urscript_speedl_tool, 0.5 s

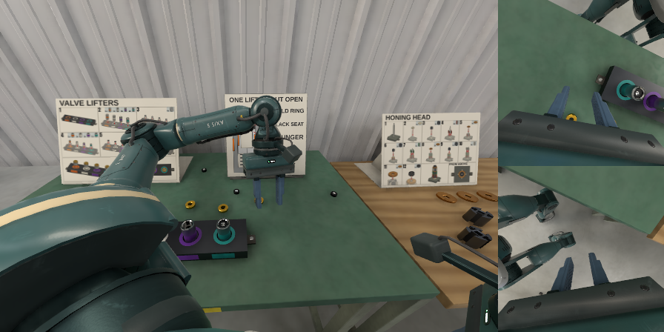R 248 319 38, 0 100 1, 78 0 62, 30. L 49 295 296, 6 96 -29, -97 -1 -22, 42. Base. Head 42 33. Camera 384, 0 55 84, 100 0 0

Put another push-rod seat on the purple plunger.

speedl(in_tool([0.000, 0.000, 0.000, 0.00, 0.00, 0.00]), a=5) # right
rq_move(186) # right
speedl(in_tool([-0.064, -0.233, 0.017, 0.00, 0.06, 0.00]), a=5) # left
rq_move(157) # left
set_base([0.000, 0.000, 0.000])
set_head([0.00, 0.00])
